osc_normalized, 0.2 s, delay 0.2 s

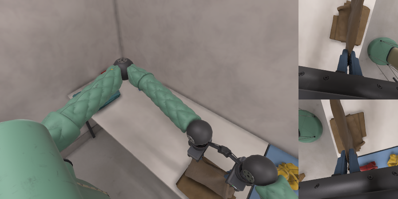R 554 -285 422, 17 17 -97, 98 0 17, 7. L 552 -156 425, 18 -17 -97, -98 0 -18, 6. Base. Camera 169 -190 1124, 51 45 -73, 66 -75 0

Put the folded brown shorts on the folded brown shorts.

[-0.019, 0.031, -0.016, 0.000, 0.000, 0.000, 0.86, 0.001, 0.029, -0.004, 0.000, 0.000, 0.000, 0.91, 0.000, 0.000, 0.000]
